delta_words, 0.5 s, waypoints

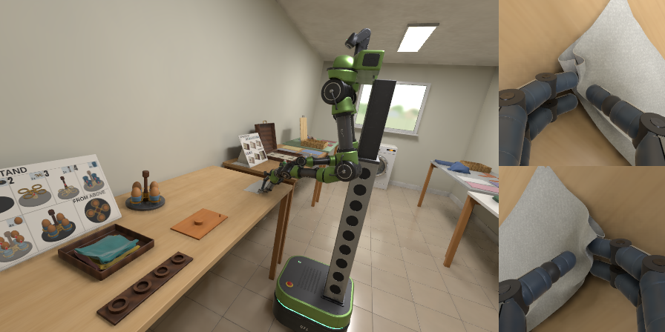R 237 533 1622, -47 86 22, 85 36 38, 11, tips 0 -14 144, 12 14 146, -12 14 145. L 150 529 1435, -46 86 22, -25 -36 90, 7, tips 0 13 144, 12 -12 146, -12 -11 145. Base. Camera 1381, 3 26 97, 99 -11 0

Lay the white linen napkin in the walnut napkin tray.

R right 15 up 6 away 29 open 17t500490501i500508501m500508502 L left 14 up 5 near 31 tipaway 0 open 21t500512501i500490500m500488501 B500500500
